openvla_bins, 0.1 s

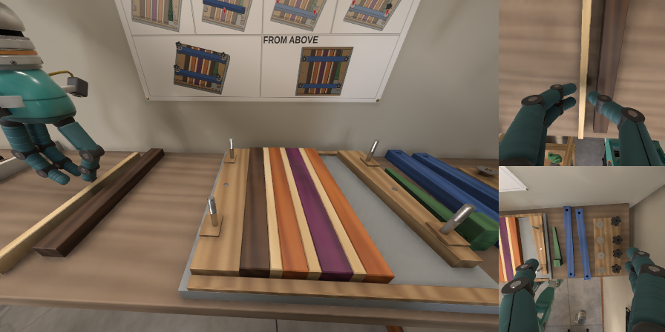R 399 -136 127, 1 67 74, 100 3 -4, 126, tips 0 -75 146, 12 74 147, -12 74 147. L -280 10 270, -4 83 55, 100 8 -5, 17, tips 0 18 145, 12 -16 147, -12 -16 147. Base. Head 9 33. Camera 210, 0 -84 -55

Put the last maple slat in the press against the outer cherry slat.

128 128 128 128 128 128 255 128 128 128 128 128 128 128 128 128 128 134 132 128 128 128 34 128 128 128 128 128 128 128 128 128 128 128 128 128 128
